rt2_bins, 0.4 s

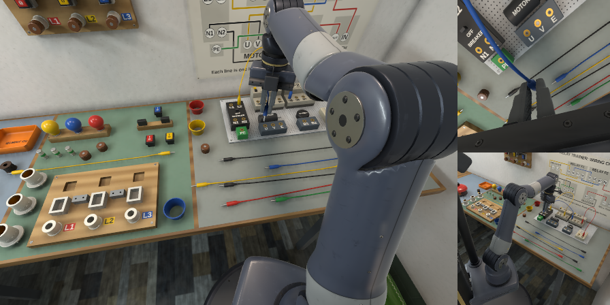R 485 237 155, -12 -1 -99, 11 -99 0, 10. Base. Head 20 52. Camera 11 180 545, 58 21 -79, 34 -94 0

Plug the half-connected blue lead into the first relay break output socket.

0 188 138 132 137 56 158 255 128 128 128 128 128
